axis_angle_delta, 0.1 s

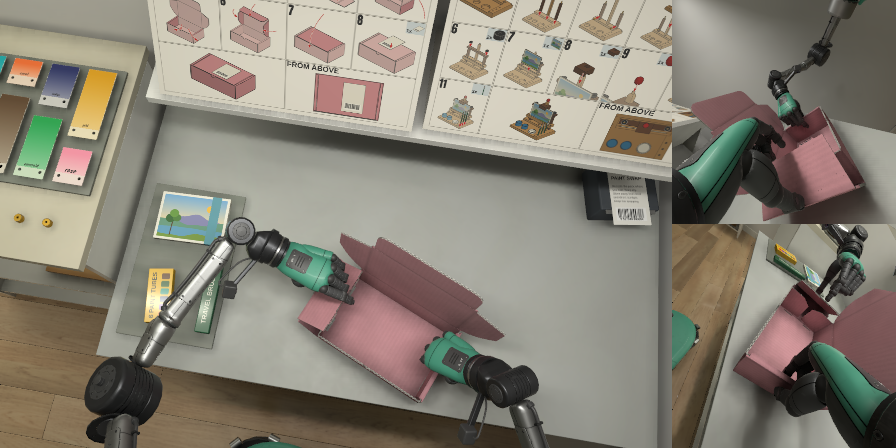R 515 -106 847, 0 -6 -100, 19 98 -5, 0, tips 16 37 123, 17 55 123, 7 45 63, -10 43 56, -22 41 51. L 555 124 907, -1 -56 -83, 4 83 -56, 53, tips 12 6 123, 15 -80 125, 6 -44 74, -10 -40 66, -21 -39 60. Base. Camera 369 43 2018, 27 12 -95, 40 -92 0

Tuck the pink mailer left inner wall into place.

right position: 0.0 0.0 -1.0; rotation: 0.07 0.97 0.23 0.6; thumb: 0.5 3.3 -1.8; index: 0.6 -3.0 -1.8; middle: 0.0 0.0 0.0; ring: 0.0 0.0 0.0; little: 0.0 0.0 0.0
left position: 0.0 -1.1 -1.7; rotation: -0.91 0.11 0.40 7.6; gripper: 4.1; thumb: 0.3 -1.2 0.1; index: 0.0 0.0 0.0; middle: 0.0 0.0 0.0; ring: 0.0 0.0 0.0; little: 0.1 0.0 0.0
